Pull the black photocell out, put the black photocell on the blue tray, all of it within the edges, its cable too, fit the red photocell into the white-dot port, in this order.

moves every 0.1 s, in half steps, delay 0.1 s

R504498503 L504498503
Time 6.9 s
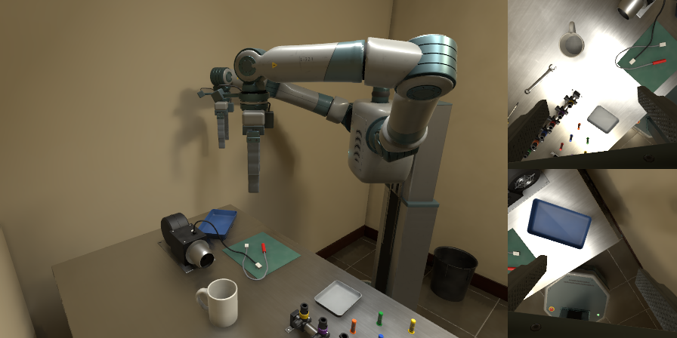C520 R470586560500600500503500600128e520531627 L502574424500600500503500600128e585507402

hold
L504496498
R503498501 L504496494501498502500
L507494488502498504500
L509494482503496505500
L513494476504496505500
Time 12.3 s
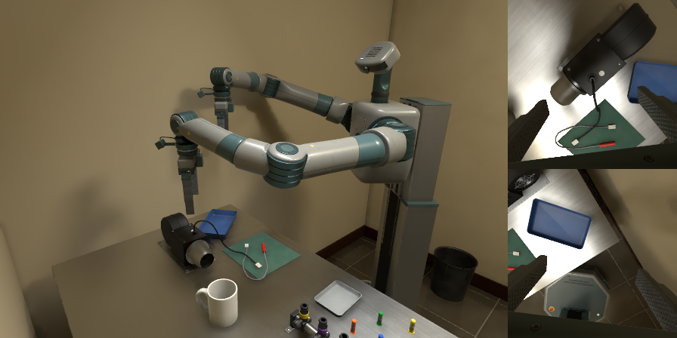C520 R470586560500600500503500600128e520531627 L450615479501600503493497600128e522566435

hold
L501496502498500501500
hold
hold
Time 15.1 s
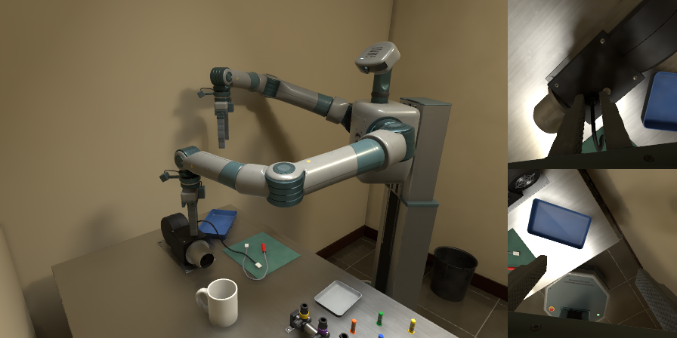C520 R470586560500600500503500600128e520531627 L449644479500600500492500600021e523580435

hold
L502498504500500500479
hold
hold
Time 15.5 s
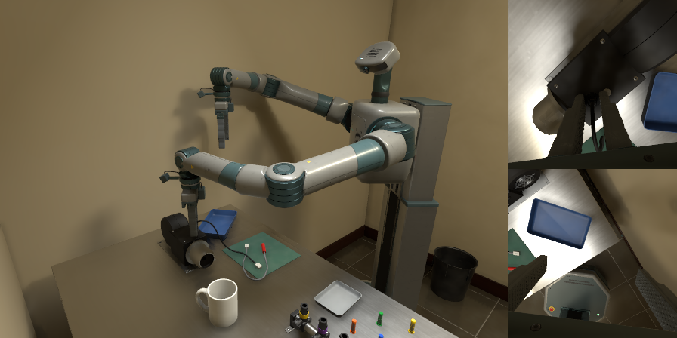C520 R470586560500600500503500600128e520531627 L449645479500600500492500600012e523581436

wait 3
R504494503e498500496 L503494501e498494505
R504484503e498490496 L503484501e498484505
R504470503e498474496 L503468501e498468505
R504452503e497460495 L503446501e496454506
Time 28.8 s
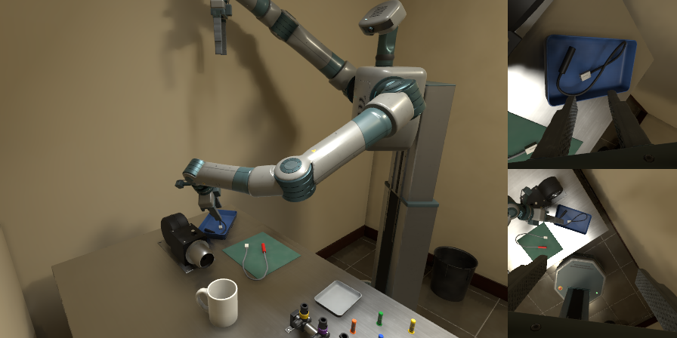C520 R471498560500600500503500600128e534468603 L468644515517583554491447584044e530578440

L553496468502458472500
L553496468502458472500e543504442
L553496468502458472500
L553494468504458471497
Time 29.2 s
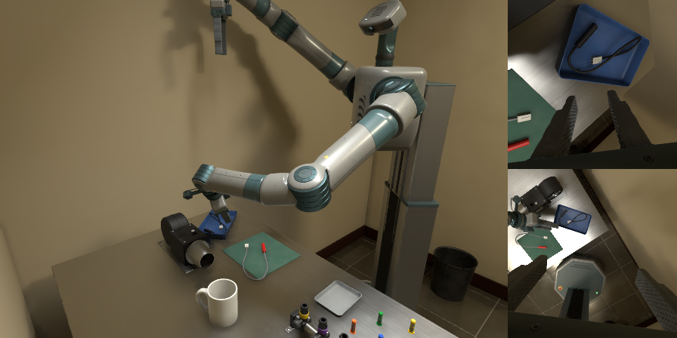C520 R471498560500600500503500600128e534468603 L476644510516579559463450578044e538580430

L553496468504458471500
L552494469504458471500
L552496469502458472500
L551496467502458472500
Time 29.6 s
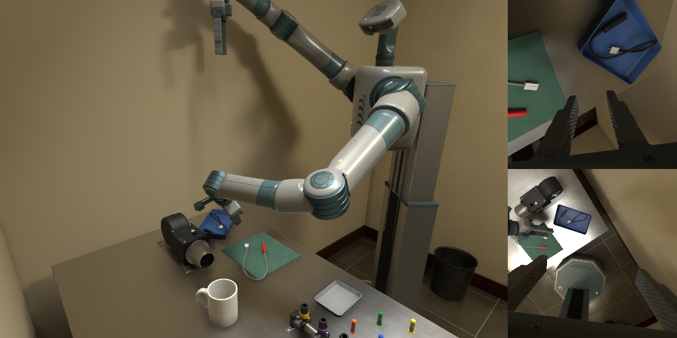C520 R471498560500600500503500600128e534468603 L484643504513576564439456566041e547580420

L551496467502456472500
L551496467502456472500
L551496467502458472500
L551496467502458472500
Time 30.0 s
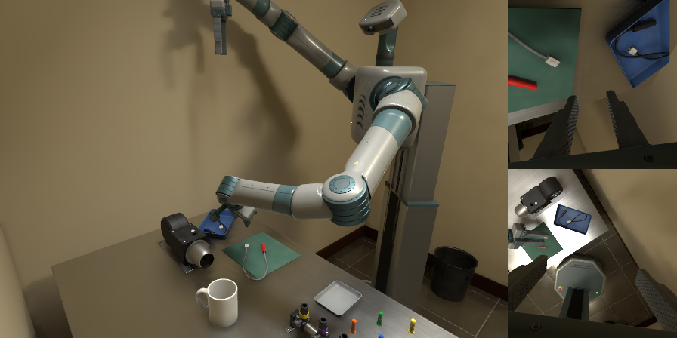C520 R471498560500600500503500600128e534468603 L491643499509574567419466548041e556580411

L551496467502458472500
L549496468502458472500
L551498467502458472500
L551498467503458474500
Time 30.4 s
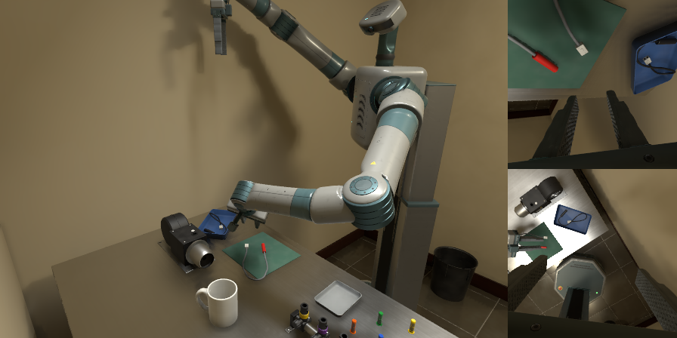C520 R471498560500600500503500600128e534468603 L499643493504572569406479527041e566577402

L550500465502456472500
L548508466503458474500
L543534470502462477500e543484473
L538560477502470481500
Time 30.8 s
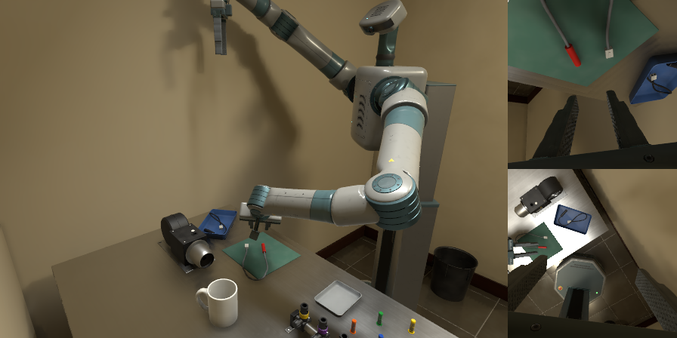C520 R471498560500600500503500600128e534468603 L507644488497571571400493503041e576573395

L524572486500480487500
L514568493
L505546497
hold
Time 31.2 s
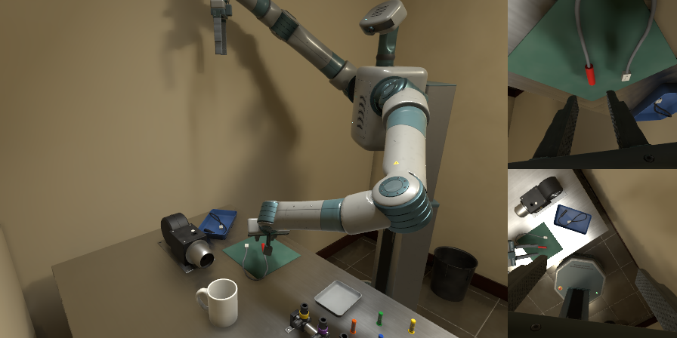C520 R471498560500600500503500600128e534468603 L510654485495570571400500492041e580574394

hold
hold
hold
hold
L499508503501502502490
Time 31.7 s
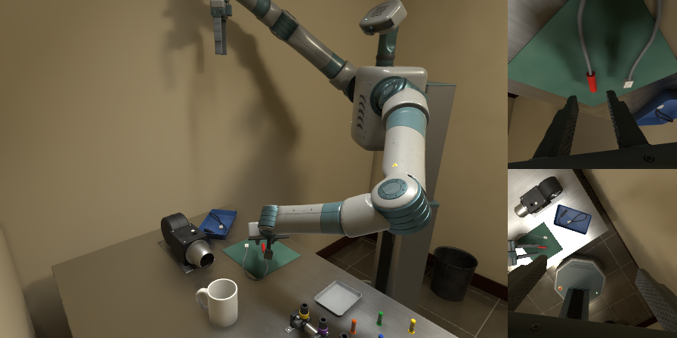C520 R471498560500600500503500600128e534468603 L510656485495571571400500492041e580576395

L499520503501502502485
L499532503
L501536502
L501534502
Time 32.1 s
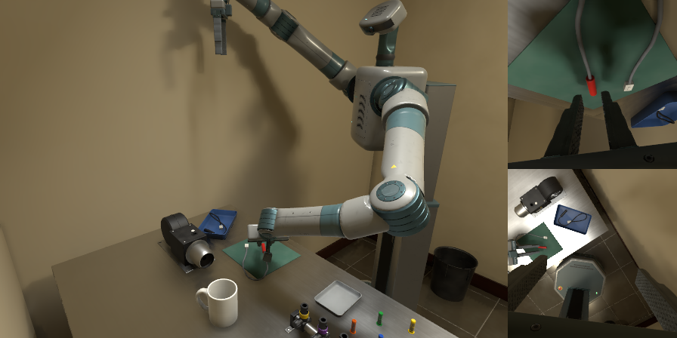C520 R471498560500600500503500600128e534468603 L510659485495570571400500493026e580577396

L501530502
L501520502
L501514502
hold
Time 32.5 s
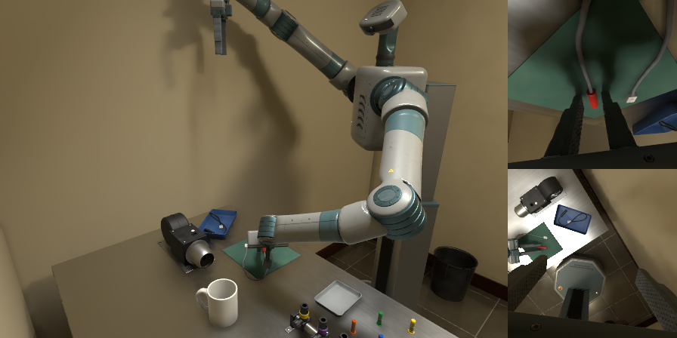C520 R471498560500600500503500600128e534468603 L510664485495570571400500493026e579581397

hold
hold
L503498501498500501473
hold
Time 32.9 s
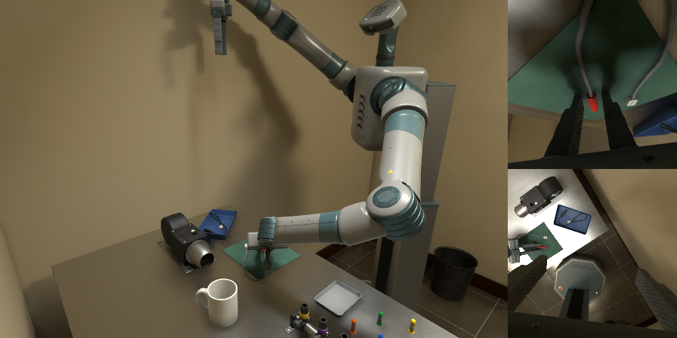C520 R471498560500600500503500600128e534468603 L510665485495570571400500493026e579581398

hold
hold
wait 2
L496480502493504503500
L491458500486508507500
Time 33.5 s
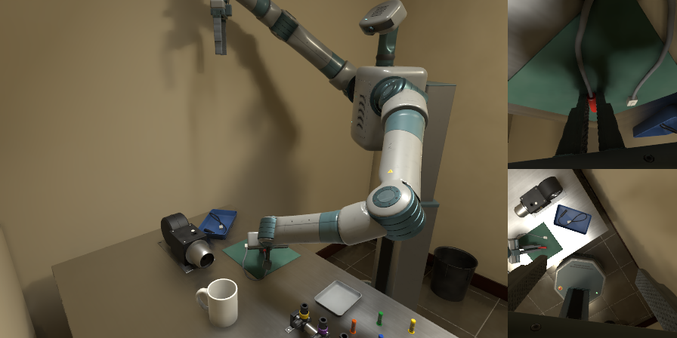C520 R471498560500600500503500600128e534468603 L510665485495571571400500493011e579581397

L481428498475512512500
L474408497467516514500
L467400496463518515500
L463406496459520517500
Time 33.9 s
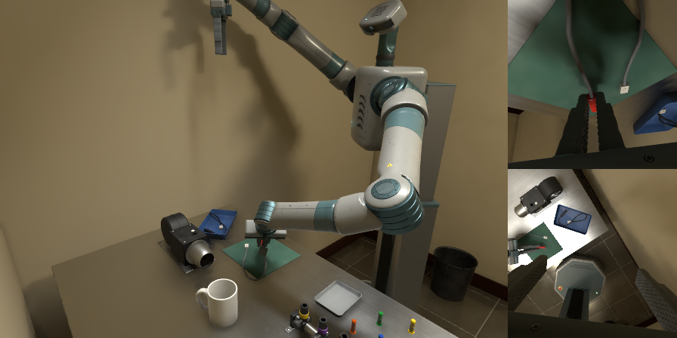C520 R471498560500600500503500600128e534468603 L507657485495578563400494499011e576575396

L456418497459520517500
L452432496459520517500
L445446495459520517500
L441458497459520517500
